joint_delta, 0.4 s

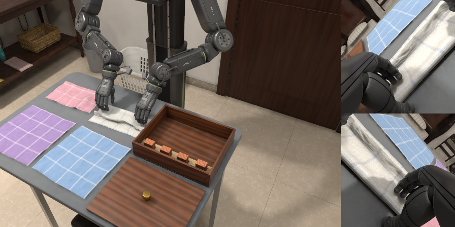R joints 28 10 -67 85 -5 -64 60, 469 47 16, 5 1 -100, 98 20 5, 42, tips 13 12 104, 18 66 105, 3 67 105, -10 67 102, -23 68 92. L joints 1 36 -29 103 10 -49 34, 461 217 16, 6 -1 -100, -99 11 -6, 42, tips 13 -12 105, 17 -66 105, 3 -66 105, -10 -67 102, -23 -68 92. Torso joints 872. Base. Camera 1212 767 848, -65 -37 -66, -49 87 0

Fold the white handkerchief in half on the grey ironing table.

R499496500487497510502499t500500500i500501500m501500500l500499500 L502494497484497511498499t500500500m500500500r500500500l500499500 B500500500
